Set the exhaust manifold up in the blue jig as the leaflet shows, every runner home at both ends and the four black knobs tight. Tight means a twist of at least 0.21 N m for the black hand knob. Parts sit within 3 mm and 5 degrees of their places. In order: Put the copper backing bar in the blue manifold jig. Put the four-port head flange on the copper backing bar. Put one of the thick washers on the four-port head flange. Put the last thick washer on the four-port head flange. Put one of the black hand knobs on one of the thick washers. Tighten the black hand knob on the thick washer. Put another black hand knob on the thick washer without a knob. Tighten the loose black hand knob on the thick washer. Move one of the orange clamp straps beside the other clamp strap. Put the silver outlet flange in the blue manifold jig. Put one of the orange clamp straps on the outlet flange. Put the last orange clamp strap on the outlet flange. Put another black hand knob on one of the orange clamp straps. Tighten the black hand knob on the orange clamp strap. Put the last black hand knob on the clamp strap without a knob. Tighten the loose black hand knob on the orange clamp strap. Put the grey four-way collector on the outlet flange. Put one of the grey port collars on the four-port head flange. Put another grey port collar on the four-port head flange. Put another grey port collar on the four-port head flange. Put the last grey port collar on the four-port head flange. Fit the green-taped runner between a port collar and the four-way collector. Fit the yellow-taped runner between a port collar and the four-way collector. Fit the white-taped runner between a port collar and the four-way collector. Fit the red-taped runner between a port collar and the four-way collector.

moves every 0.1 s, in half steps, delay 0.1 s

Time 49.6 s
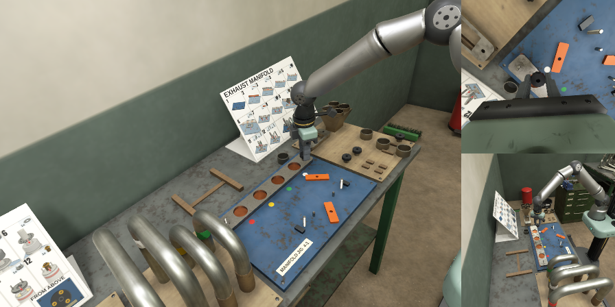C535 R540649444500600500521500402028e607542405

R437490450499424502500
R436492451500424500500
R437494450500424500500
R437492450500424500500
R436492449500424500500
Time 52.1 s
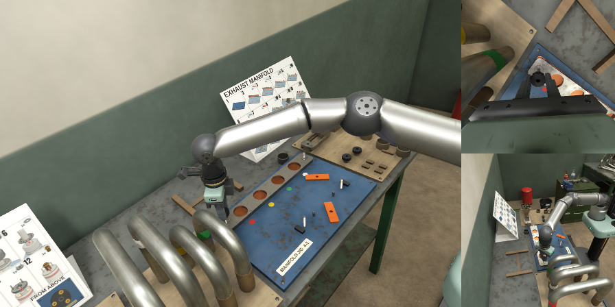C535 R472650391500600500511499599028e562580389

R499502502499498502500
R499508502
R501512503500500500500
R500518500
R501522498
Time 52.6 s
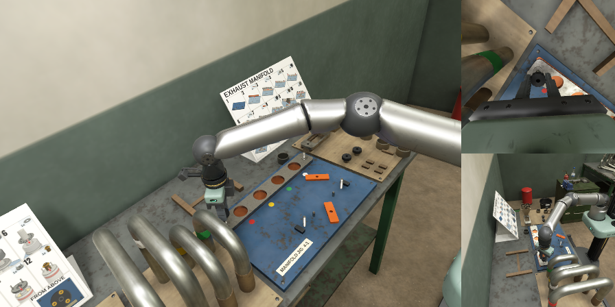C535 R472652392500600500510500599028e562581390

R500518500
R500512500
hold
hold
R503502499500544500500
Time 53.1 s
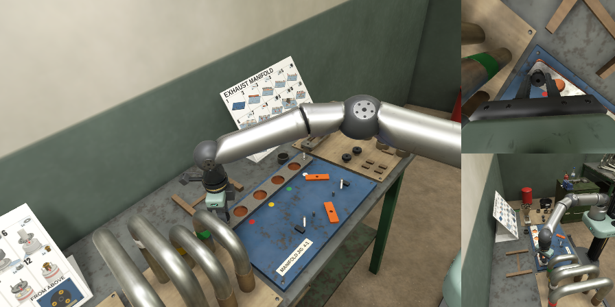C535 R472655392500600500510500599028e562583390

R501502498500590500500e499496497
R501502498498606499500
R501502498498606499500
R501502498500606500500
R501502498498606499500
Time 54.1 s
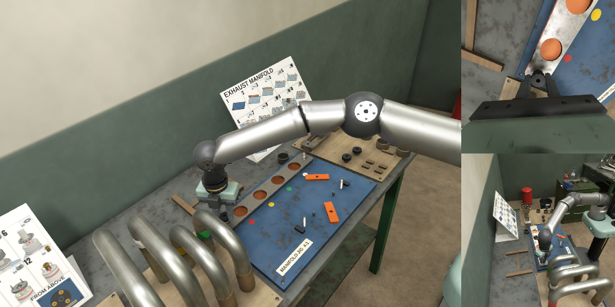C535 R472655392500600501593500462028e561579386

R498502499500604500500
R498502499500606500500
R498502499500606500500
R498502499500606500500
R498502499500606500500
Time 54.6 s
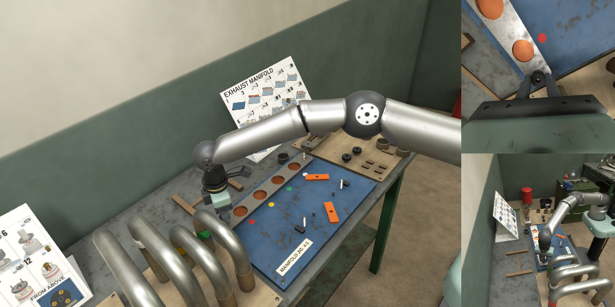C535 R472655392501600500517500402028e560577382

R497502501500606500500
R497502501500604500500
R497502501500604500500e498498492
R497502501500598500500
R499500502500562500500
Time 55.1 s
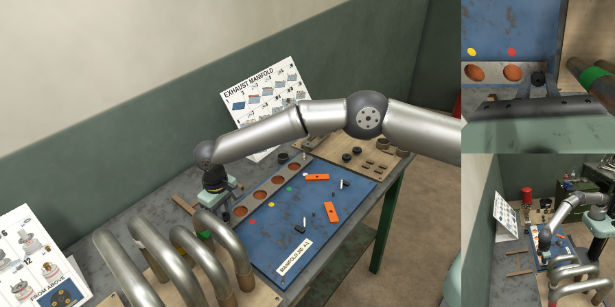C535 R472655391500600500426500432028e559575379

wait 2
R499500502500500500500
hold
R499500502500500500514
R499500502500500500513
hold
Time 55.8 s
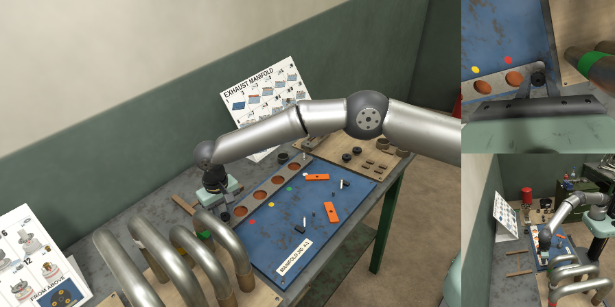C535 R472655391500600500415500447034e559574378

hold
R500500500500492500500
R500502500500454500500
R500500500500416500500
R500500500500398500500
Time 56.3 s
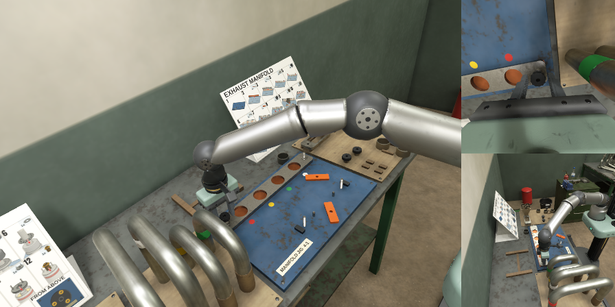C535 R472655392500600500424500435041e559575378

R500500500500394500500
R500502500500394500500
R500500500500396500500
R501500498500396500500
R500500500499394502500e504510519
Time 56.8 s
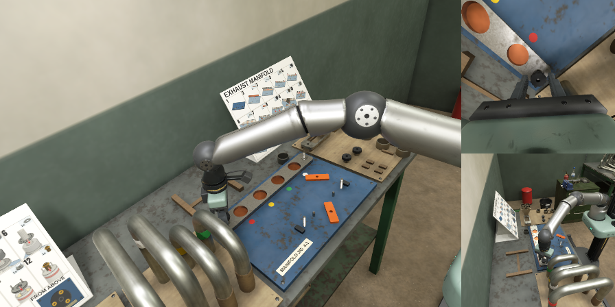C535 R472656392501600500514500401041e559577381

R500500500500394500500
R500500500500394500500
R499500497500394500500
R500500500500396500500
R500500500500396500500
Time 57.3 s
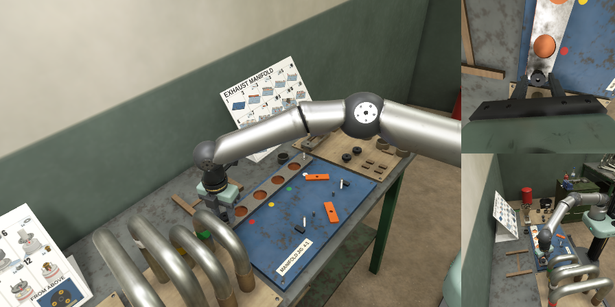C535 R472655391501600500591499459041e560579385

R500500500499394502500
R500500500499394502500e505510518
R500500500500396500500
R500500500502396501500
R500502500502394501500
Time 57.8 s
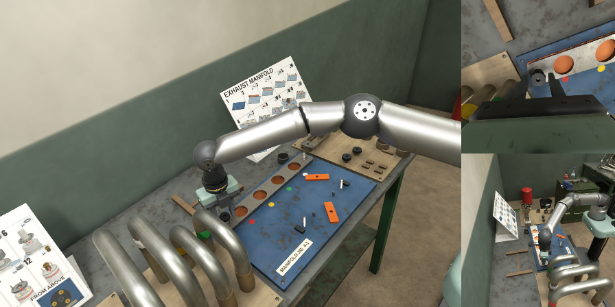C535 R472655391500600500583500556041e561581388

R501500503500394500500
R500500500498402499500
R500500500500440500500
R500502500500480500500
hold
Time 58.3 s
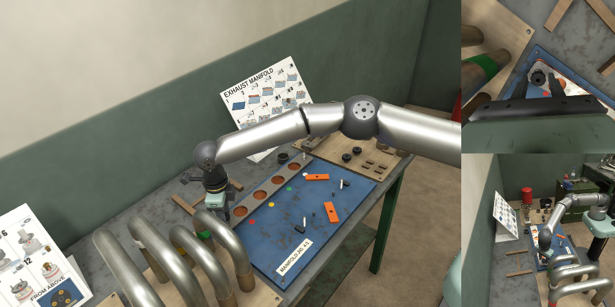C535 R472655392500600500512500599041e561583390

hold
R500500500499500502460
R500500500500500500460
R500500500500500500467
hold
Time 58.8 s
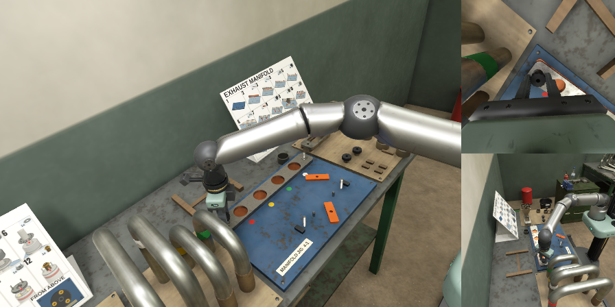C535 R472656392500600500510500599029e561583390

R500500500500508500500
R500500500500544500500e500500500
R500500500500584500500
R500500500500602500500
R500500500500606500500
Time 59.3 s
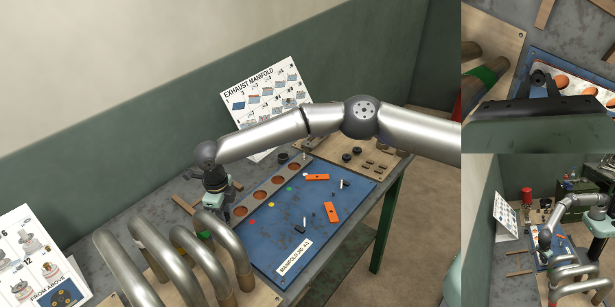C535 R472656392500600500542500591029e561583390

R500500500500606500500
R500500500501606498500e498496492
R500500500500606500500
R500500500500604500500
R500500500498604499500
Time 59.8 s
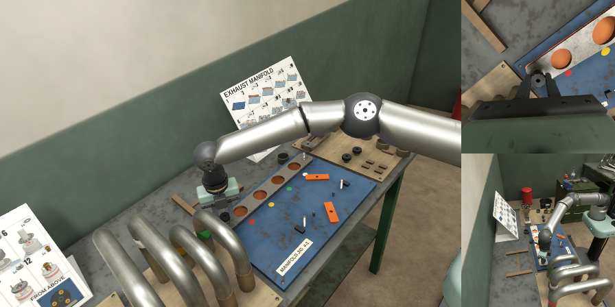C535 R472656392500600500599500512029e561580387

R500500500498606499500
R498498499498606499500
R498498499500606500500
R498498499500606500500
R500498500498606499500e498498492
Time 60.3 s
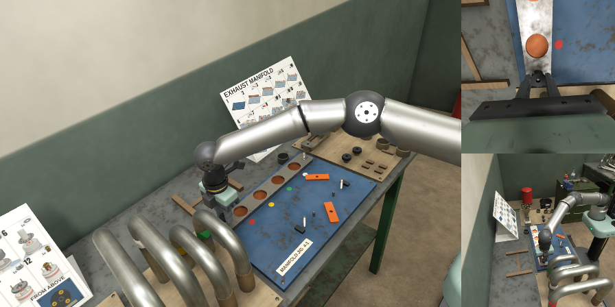C535 R472656392500600500563500422028e560577384

R500498500498604499500
R500498500498604499500
R500498500498606499500
R500498500498606499500
R500498500498606499500
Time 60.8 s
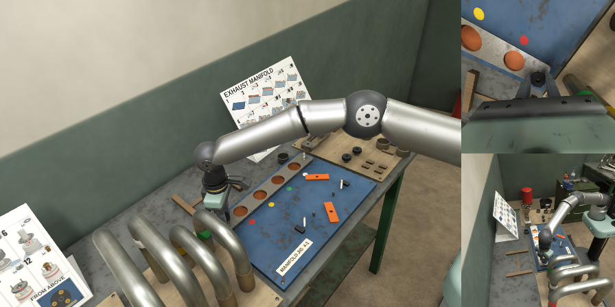C535 R472656392500600500467500405028e559575380

R500498500498598499500
R500498500499560502500
R500498500499520502500
hold
hold
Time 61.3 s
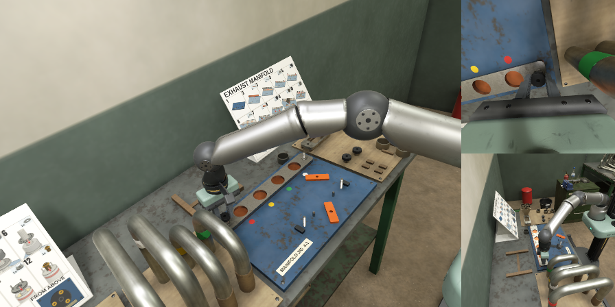C535 R472656392500600500416500446028e558574377

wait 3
R498496499
hold
hold
R500496500500500500515
R500496500500500500513
hold
R500502500
R500502500500476500500
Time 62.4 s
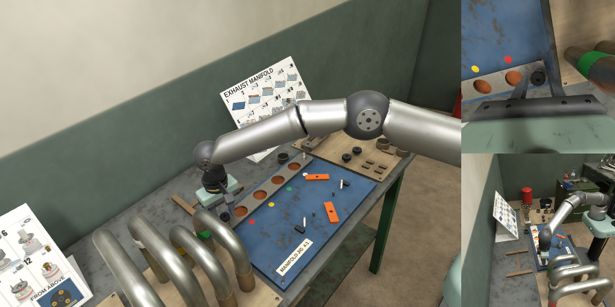C535 R472655392500600500416500446041e558574377

R500502500500434500500e504506517
R500502500500404500500
R500500500500396500500
R501500498500396500500
R500500500500394500500
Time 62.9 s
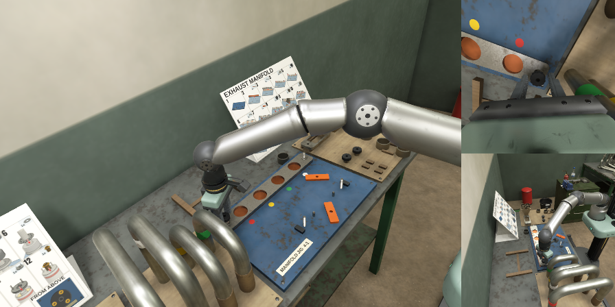C535 R472655391500600500473500404041e559575380

R500500500500394500500
R500500500500396500500
R500500500500394500500
R500500500500394500500
R500500500500394500500e502514516
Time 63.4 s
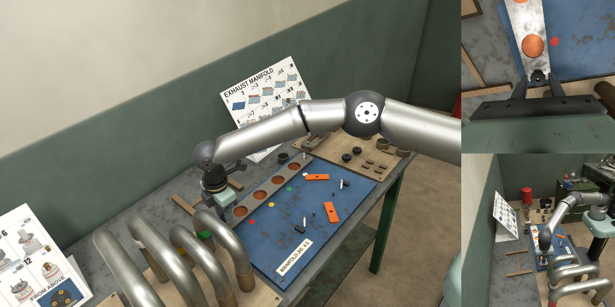C535 R472655391500600500568500427041e560577383

R500500500500394500500
R500500500500396500500
R500500500500396500500
R500502500500394500500
R500500500500394500500
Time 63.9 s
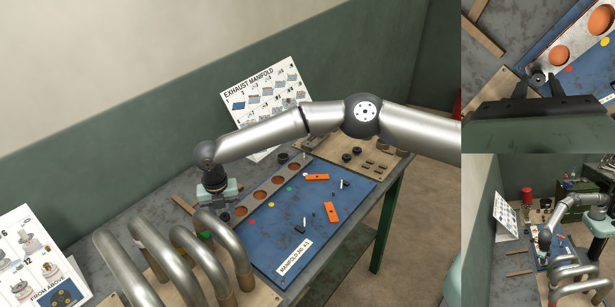C535 R472655392500600500598500518041e561580387

R500500500500394500500
R500500500499396502500e505510515
R500500500499396502500
R502500501502394501500
R501500498502418501500
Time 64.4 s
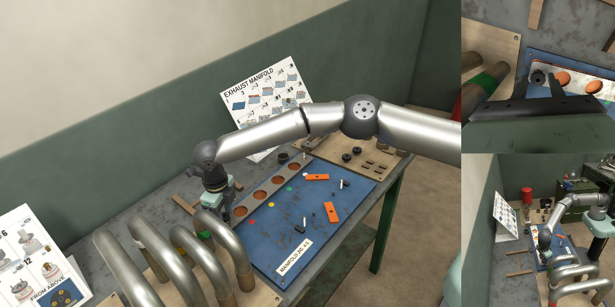C535 R472655392500600500536500593041e561583390

R500502500500462500500
hold
hold
R500500500500502500460
R500500500500500500460
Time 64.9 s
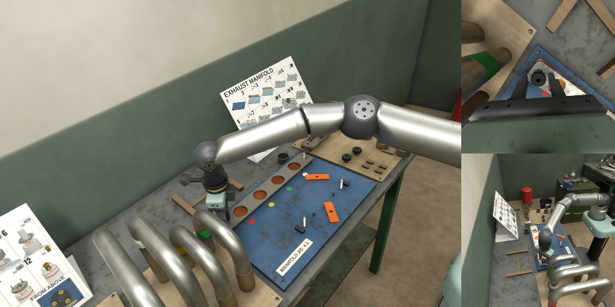C535 R472656391500600500510500600039e562583390

R500500500500500500470
hold
R500500500500508500500
R500500500500544500500
R498500499500584500500e500498496
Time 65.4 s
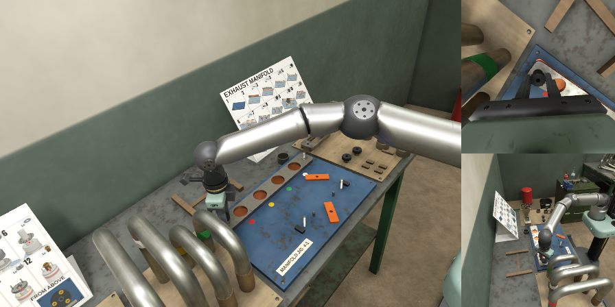C535 R472656392500600500517500599029e562583390

R498500499500602500500
R498500499500606500500
R498500499500606500500
R498500499500606500500
R498500499500606500500
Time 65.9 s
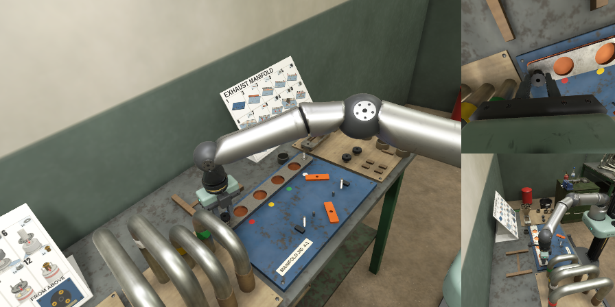C535 R472656392500600500591500541029e561581388

R498500499500606500500
R498500499500606500500
R498500499500604500500e500496493
R498500499500604500500
R498500499500606500500
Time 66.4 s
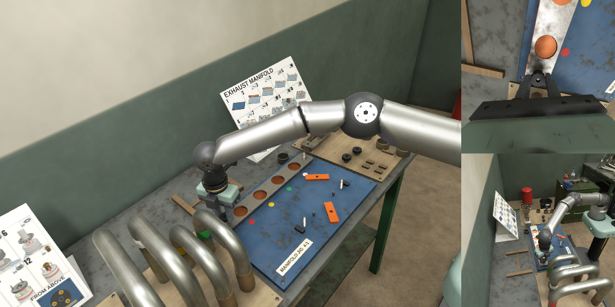C535 R472656392500600500583500445029e560579385

R498500499500606500500
R500500500500606500500
R500500500500606500500
R498500499500606500500
R498500499500604500500
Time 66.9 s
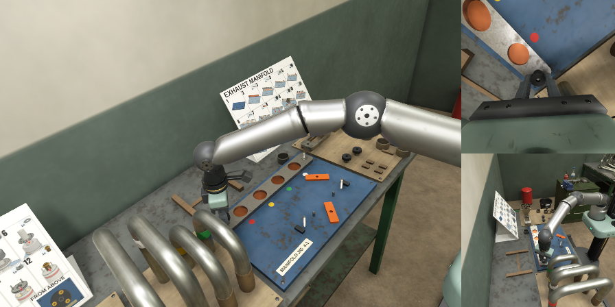C535 R472656392500600500497500400029e559576381

R500500500500604500500e500494493
R500500500500606500500
R500500500500600500500
R500498500500560500500
R498498499500520500500
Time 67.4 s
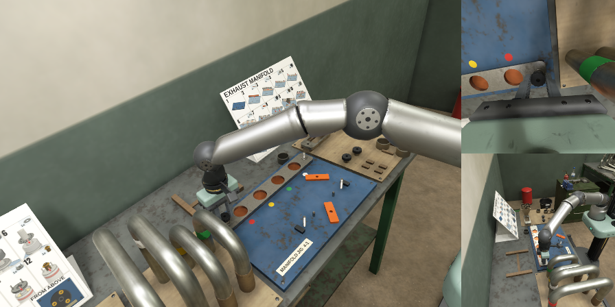C535 R472656392500600500417500444029e559575378

hold
hold
R500498500500500500514
R500498500500500500512
R500500500
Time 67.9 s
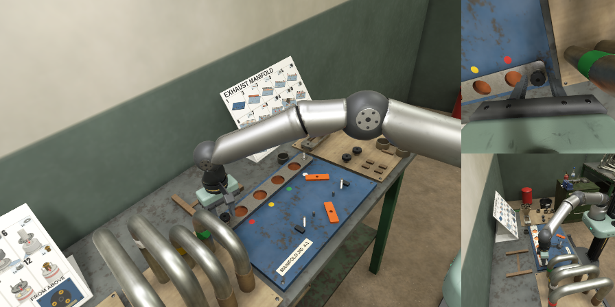C535 R472656392500600500415500447043e558575378

hold
R500500500500492500500
R500500500500454500500
R500500500500414500500
R500502500500398500500
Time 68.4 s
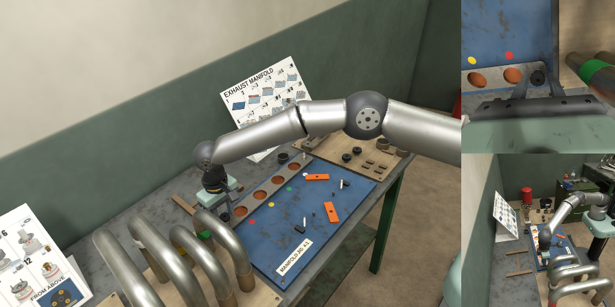C535 R472656392500600500430500428041e559575378

R500500500500396500500
R500500500500394500500
R500500500500394500500e505510518
R500500500500394500500
R502500501500394500500
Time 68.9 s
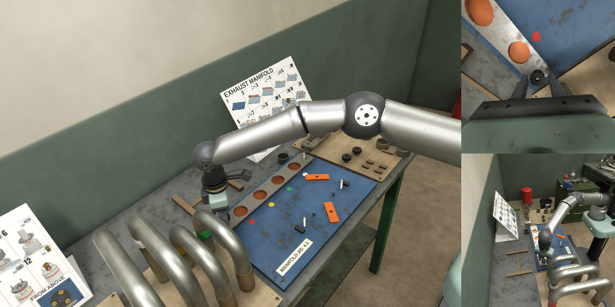C535 R472656391500600500524500403041e559577382

R501502498500394500500
R500500500500396500500
R499500502500396500500
R500500500499394502500
R501500498499394502500
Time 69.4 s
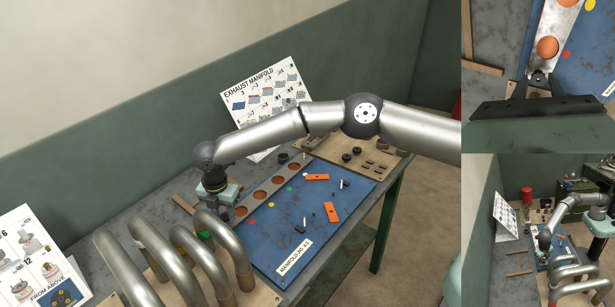C535 R472656391501600500595500468041e560579385

R500500500502394501500e505510515
R500500500502394501500
R500500500500396500500
R500500500500396500500
R500502500500396500500
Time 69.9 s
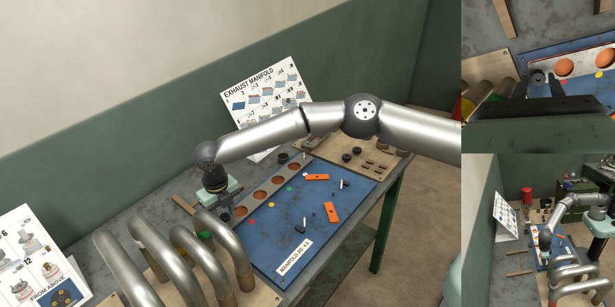C535 R472655391500600500577500564041e561581388

R500500500500394500500
R500500500500402500500
R500500500500440500500
R500502500500480500500
hold
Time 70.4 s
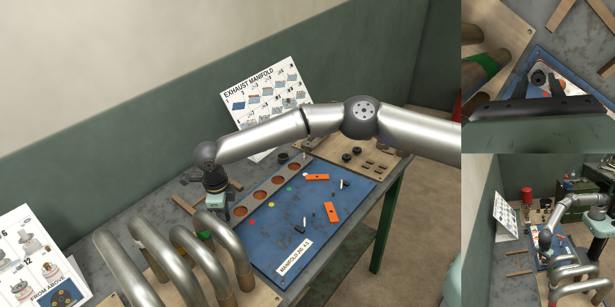C535 R472656391500600500510500599041e561583390

R500500500
R500500500500500500460
R500500500500500500460
R500500500500500500469
hold
R500500500500508500500
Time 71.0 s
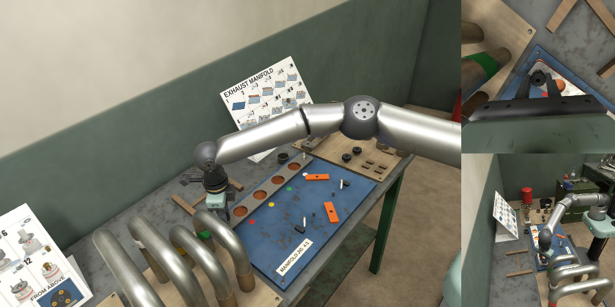C535 R472656392500600500510500599030e561583390

R500500500500546500500e501502503
R500500500500584500500
R500500500500602500500
R499500497500606500500
R499500497500606500500
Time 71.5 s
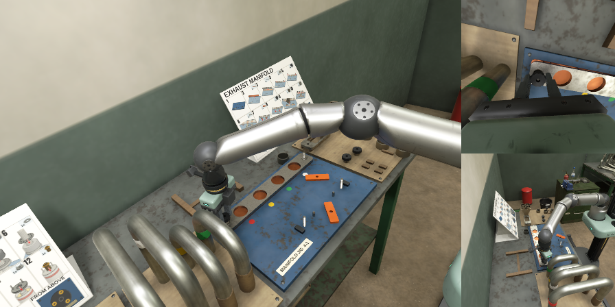C535 R472656392500600500560500580030e561582389

R498500499500604500500
R500500500500604500500
R500500500500606500500
R498500499500606500500e500496493
R498500499500606500500
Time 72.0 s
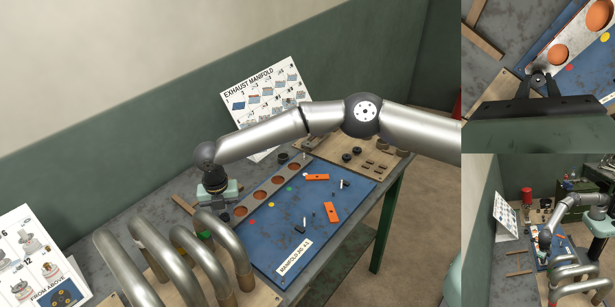C535 R472656392500600500600500492030e560579386

R498500499500606500500
R498500499500604500500
R498500499500604500500
R498500499500606500500
R498500499500606500500
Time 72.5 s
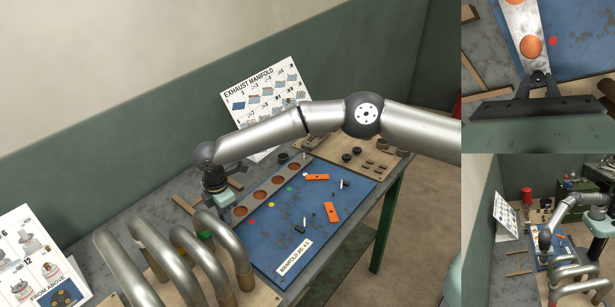C535 R472656392500600500546500411030e560578383

R498500499500606500500
R498500499500606500500e498496492
R500500500500604500500
R500500500500604500500
R498500499500598500500
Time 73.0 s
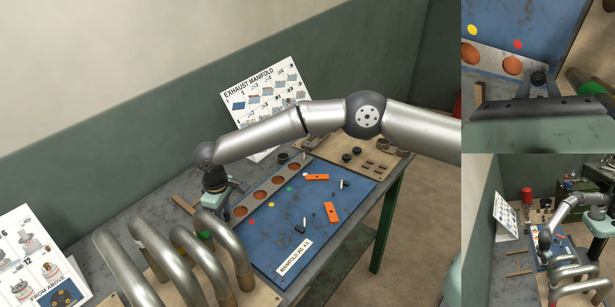C535 R472656392500600500449500414030e559576380

R498498499500562500500
R498498499500522500500
hold
hold
R500498500500498500515
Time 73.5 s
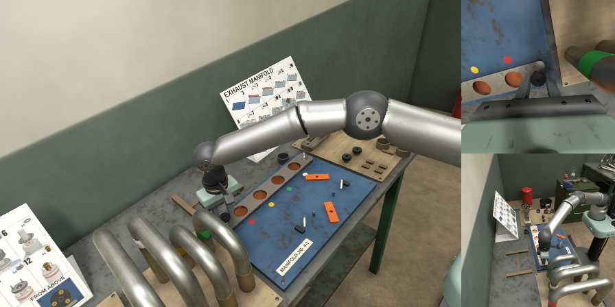C535 R472656392500600500415500447030e558575378

R500498500500498500512
R500500500
hold
R500500500500492500500
R500500500500456500500
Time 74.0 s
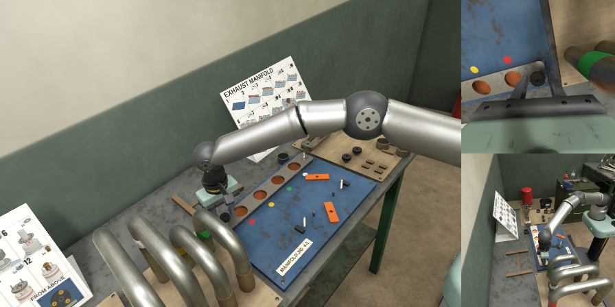C535 R472656391500600500415500447042e558575378

R500500500500416500500
R500500500500398500500
R500500500500394500500
R500502500500394500500
R500500500500394500500
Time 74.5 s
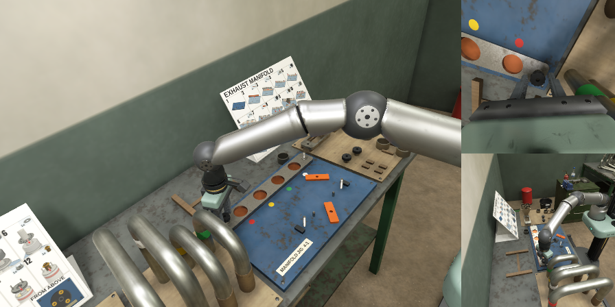C535 R472656391500600500473500404042e559576380

R500500500500394500500e505512518
R502500501500396500500
R500500500500396500500
R500500500500394500500
R500500500500394500500
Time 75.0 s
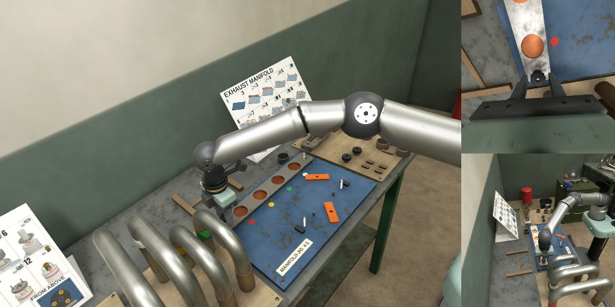C535 R472656391500600500568500426042e560578384

R500500500499394502500
R500500500499394502500
R500502500500396500500
R500500500502396501500e503510514
R500500500502394501500
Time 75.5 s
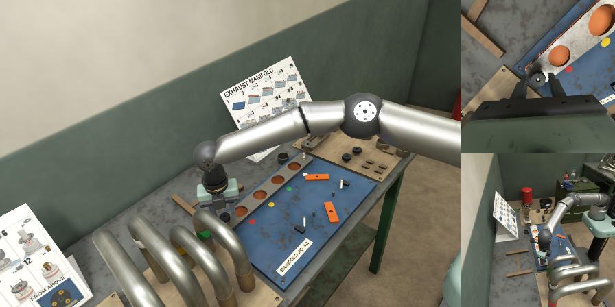C535 R472656392500600500598500518042e561580387

R502500501500394500500
R500500500500396500500
R500500500500396500500
R500500500500402500500
R500500500500438500500
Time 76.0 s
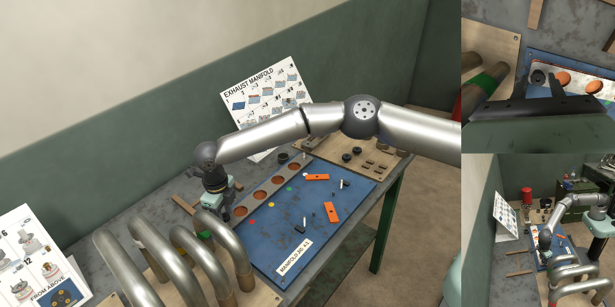C535 R472656392500600500537500593042e561583390

R500502500
hold
hold
R500500500500500500460
R500500500500500500460
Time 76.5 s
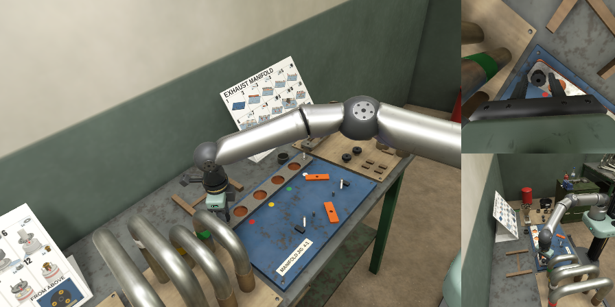C535 R472656391500600500510500599042e561583390

R500500500500500500460
hold
R500500500500508500500
R500500500500544500500e501504503
R500500500500580500500
